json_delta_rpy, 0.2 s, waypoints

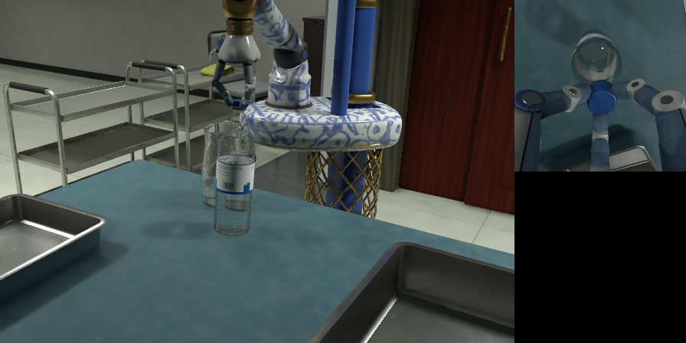R 331 525 317, 0 1 -100, -97 23 0, 25, tips 0 -19 145, 18 11 146, -18 11 145. Camera 560 1709 587, -21 -92 -34, -98 22 2

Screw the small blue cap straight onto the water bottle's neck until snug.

{"arm": {"position": {"x": -0.3, "y": 0.3, "z": -4.1}, "rotation": {"roll": -0.3, "pitch": 0.3, "yaw": 0.0}, "grip": 0.07, "thumb": {"thumb_x": 1.0, "thumb_y": 9.0, "thumb_z": -3.0}, "index": {"index_x": -15.0, "index_y": -8.0, "index_z": -7.0}, "middle": {"middle_x": 13.0, "middle_y": -7.0, "middle_z": -6.0}}}
